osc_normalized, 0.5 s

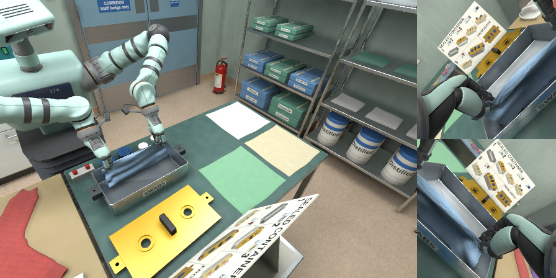R 498 70 940, 2 0 -100, 100 1 2, 0, tips 12 33 103, 18 41 105, 4 42 104. L 496 263 941, 2 0 -100, -100 -1 -2, 0, tips 11 -35 103, 20 -41 105, 4 -45 105. Base. Camera 1083 -24 1517, -56 52 -65, 64 76 6

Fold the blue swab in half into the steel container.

[-0.115, -0.002, -0.007, 0.000, 0.000, 0.000, 1.00, 0.000, 0.000, 0.000, 0.000, 0.000, 0.000, 0.000, 0.000, 0.000, -0.113, -0.001, -0.004, 0.000, 0.000, 0.000, 1.00, 0.000, 0.000, 0.000, 0.000, 0.000, 0.000, 0.000, 0.000, 0.000, 0.000, 0.000, 0.000]
